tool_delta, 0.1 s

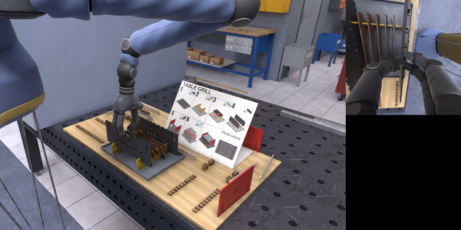R -182 564 983, -5 100 -6, -67 -8 -74, 0, tips 0 -10 176, 15 10 177, -15 9 178. Base. Camera 725, 1 44 90, 100 -2 0

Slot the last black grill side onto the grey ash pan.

R499499513500500500501t500529483i500479489m500477488 B500500500
